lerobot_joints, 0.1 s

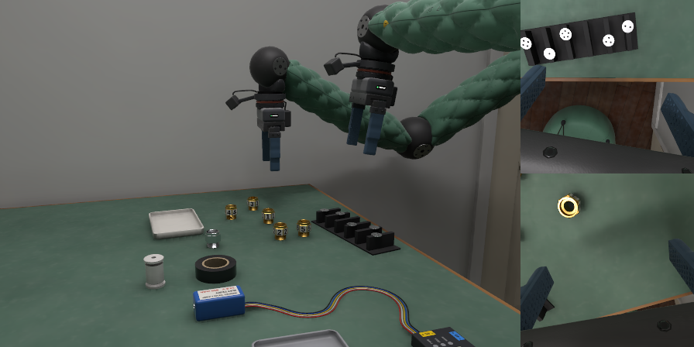R joints 47 20 -27 82 37 -116 25, 908 -244 924, 0 0 -100, 0 -100 0, 110. L joints 81 23 -86 101 72 -89 74, 761 -64 986, 15 -1 -99, -7 -100 0, 110. Torso joints 720. Camera 1060 747 1113, -12 -97 -21, -99 13 -1
{"right_j1.pos": 47.3, "right_j2.pos": 20.4, "right_j3.pos": -27.3, "right_j4.pos": 81.8, "right_j5.pos": 37.4, "right_j6.pos": -116.2, "right_j7.pos": 24.7, "right_grip.pos": 100, "left_j1.pos": 80.7, "left_j2.pos": 23.0, "left_j3.pos": -86.2, "left_j4.pos": 101.4, "left_j5.pos": 72.5, "left_j6.pos": -89.3, "left_j7.pos": 73.7, "left_grip.pos": 100, "t1.pos": 720.1}

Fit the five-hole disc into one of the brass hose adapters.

{"right_j1.pos": 47.2, "right_j2.pos": 20.4, "right_j3.pos": -27.3, "right_j4.pos": 81.9, "right_j5.pos": 37.4, "right_j6.pos": -116.2, "right_j7.pos": 24.7, "right_grip.pos": 100, "left_j1.pos": 80.6, "left_j2.pos": 21.5, "left_j3.pos": -87.1, "left_j4.pos": 101.3, "left_j5.pos": 71.7, "left_j6.pos": -88.6, "left_j7.pos": 75.0, "left_grip.pos": 100, "t1.pos": 720.3}
